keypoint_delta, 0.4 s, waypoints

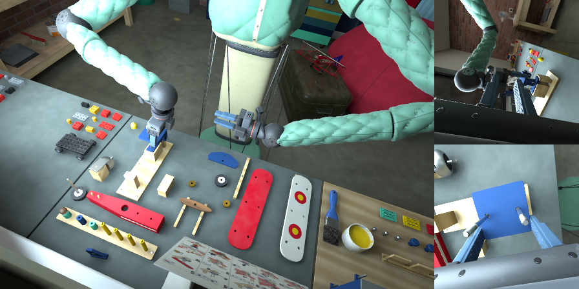R -157 719 596, -16 98 5, 35 1 94, 79. L 59 631 623, -94 0 35, 0 100 -1, 28. Base. Camera 854, 7 78 62, 100 -9 0

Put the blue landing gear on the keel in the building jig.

R500547500504501509497501490 L500500500500500500500500500 B500500500
